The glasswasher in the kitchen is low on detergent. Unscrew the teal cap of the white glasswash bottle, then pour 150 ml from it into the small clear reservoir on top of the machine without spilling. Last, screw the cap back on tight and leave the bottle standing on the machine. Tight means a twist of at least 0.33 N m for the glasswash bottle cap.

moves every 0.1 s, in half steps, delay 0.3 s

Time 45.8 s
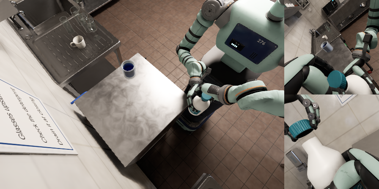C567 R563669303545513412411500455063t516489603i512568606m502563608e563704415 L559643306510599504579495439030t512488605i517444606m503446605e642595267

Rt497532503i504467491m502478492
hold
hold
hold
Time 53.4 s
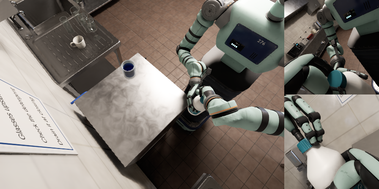C567 R563670303545513411411500455063t514490603i513568606m502563608e563704415 L561650306510599508502507400030t514488605i517443606m503446605e626608270

L504498498503604507500t500471492
L502498497503604507500
L503498495503604507500
L502498494502604508500
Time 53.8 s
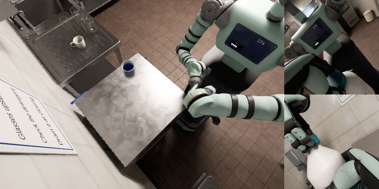C567 R563670303545513412411500455063t515490603i513568606m501563608e563704415 L561650306510599506430511430030t514487605i517443606m503446605e610603285

L502498494502606508500
Rt495534503 L503496492502606508500
L500498493504606508500
L499498494504606508500
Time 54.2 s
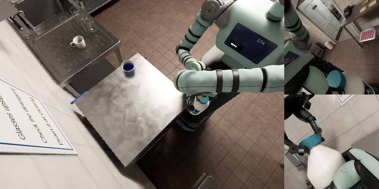C567 R562670303545513412411501455063t516490603i512568606m501563608e563703415 L561650306508600504400508501030t512487605i517443606m503445605e605593301

L499496494506604509500
L498496496506604509500
Rt494534502i505466491 L497498498506604509500e552486448
L497498501506604509500t506471492
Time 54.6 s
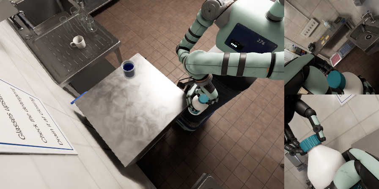C567 R562670303545513412411501455063t516489603i512568606m501563608e563703415 L561651305506600503431502573030t510487604i517443606m503445605e610584301

L497496501508604510500
R507492500498500503500 L497498501509604508500
L499498502507596507500
Rt496532502m500476491 L499498502507586507500t502468492i500519493m501506498
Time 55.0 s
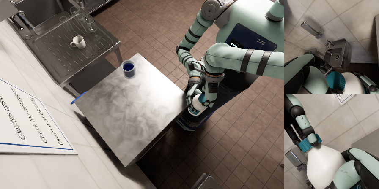C567 R562670303545513412411501455062t515491603i519568606m503564609e563704415 L560651305504600505504495600031t508488604i517445605m503445605e621581291

L498498503506572506500
Rt499532502 L498498506506560506500t493467491m500502499
L498498506506550506500
L498498506504540505500t488468491m500501500
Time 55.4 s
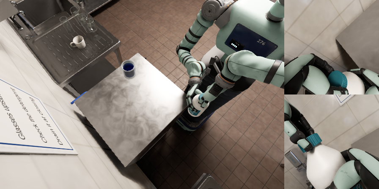C567 R562670303544512411410501455062t514491603i521568606m504564609e563704415 L560651305504600507569492572030t520490605i516446605m503450603e634584278

R506494502t500532503i495466491 L499498504503524502500t486468491
hold
Rt501532503 Lt484469491i501520492
Lt483469490i501522491m501502499
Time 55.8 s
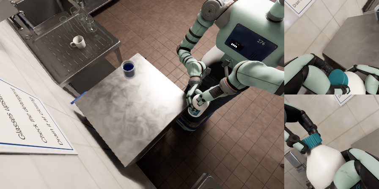C567 R562670303544512411410501456062t515491603i522567606m505564609e564704415 L560651305504600508590493543028t524489604i516445605m502451603e640588271

hold
Rt500534503i502467492 Lt483470491
hold
hold
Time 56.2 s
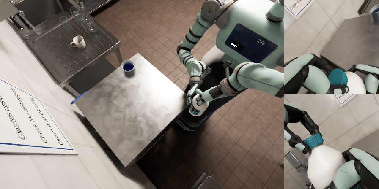C567 R563669303543512411410500456063t517490603i515567606m503563609e564704415 L560651305505599509591492540028t521487604i516443606m502450604e641589271

Rt498534503
hold
hold
hold
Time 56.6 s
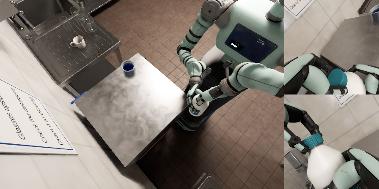C567 R563669303543512411410499457063t517490603i515568606m503563609e564704415 L560651305505599509591492540028t519487604i516443606m502449604e641589271

hold
L501498506501518503500
L499498504503526502500
L501498503503520502500
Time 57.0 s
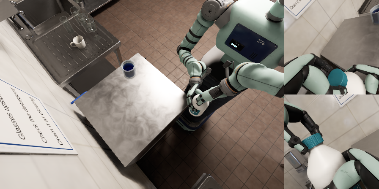C567 R562669303543512411410499457063t517490603i515568606m503563609e564704415 L560651305505599509591492541028t518487605i516443606m502449604e641589271

Rt497534502
hold
hold
hold
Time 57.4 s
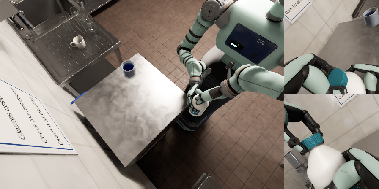C567 R562669303543512411410499457063t517490603i515568606m503564609e564704415 L560651305505599510595492531028t518487605i516443606m502449604e642591269

hold
hold
hold
hold
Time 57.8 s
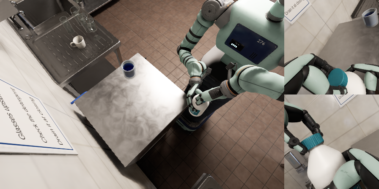C567 R562669303543512410410499457061t517492603i515568606m503564609e565704415 L560651305505599510595492530028t518487605i516443606m502449604e642591269

hold
hold
hold
Lt495484497i501514496m501502500
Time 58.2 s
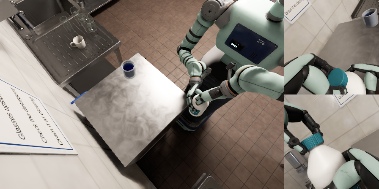C567 R562669303543512410410500457061t517492603i515568606m503564609e565704415 L560651305505599510595492530028t518487605i516443606m502449604e642591269

Rt496533502i501466491m501476491 Lt499498500i500501500m500501500
Lt500501500i500499500m500499500
Lt498501500i500498500m500497500
Lt497502500i500498500m500496500
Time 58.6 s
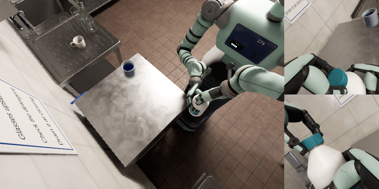C567 R562669303543512410410500457061t517492603i515568606m503564609e565704415 L560651305505599510595492530028t518487605i516443606m502450604e642591269

Lt498502500i500498500m500496501
Lt497505500i500491500m500486501
L502496504t495507499i501489499m500482500
Lt495504499i501492499m501485500
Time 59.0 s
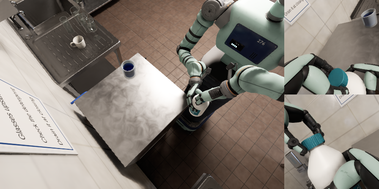C567 R563669303544512411410499456062t516491603i514568606m503564609e564704415 L560651305505599510595492529033t519490605i516441606m502447604e642591269

Lt497499500m501493500
Lt499495500i501499500
hold
Lm500501500
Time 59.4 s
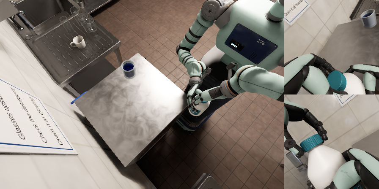C567 R563669303545513411411499455061t516491603i514568606m502564609e563704415 L560651305505599510596493528052t514496604i517431605m502431605e642591269

Lt499499500
hold
Lm500499500
L502490501t500505500i500494500m500494500
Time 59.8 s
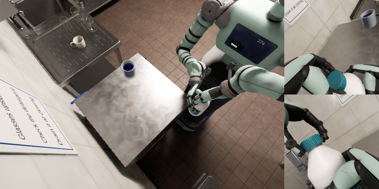C567 R563669303545513411411499455061t516491603i514568606m502564609e563704415 L560651305505599510596493528049t513492604i518430605m503430605e642591269

L503478502t500506500
L507456500t500505500
L513432494
R493496503 L527426485
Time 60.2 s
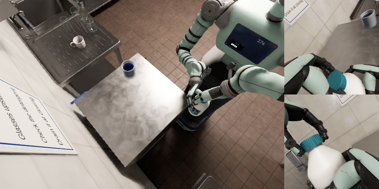C567 R563669303545513411411499455061t516491603i514568606m502564609e563704415 L560650305505599510596493528051t513493604i518429605m503429605e643591269

R481498504500502500500 L542434473
R455498503502506501500 L552448462
R423494499501510503500 L562466455
R405492494501510503500 L562480455
